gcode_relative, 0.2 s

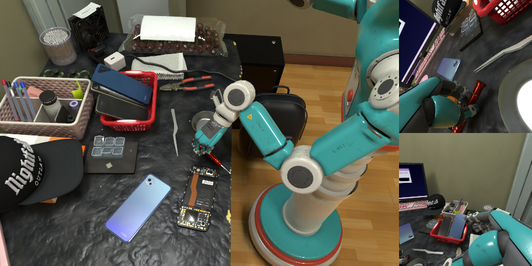R 422 -95 306, -5 79 -61, 99 10 5, 63, tips 10 -8 81, 14 69 82, 3 70 83, -8 70 80, -19 69 68. L 389 180 29, 0 0 -100, -64 -77 0, 8, tips 10 -26 82, 14 -45 83, 2 -42 83, -7 -27 44, -14 -26 40. Camera 300 585 632, 15 -59 -80, -96 -27 2

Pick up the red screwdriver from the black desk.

T2 G91 G1 X-0.1 Y0.0 Z1.7 A0.0 B0.0 C0.0 S0.0
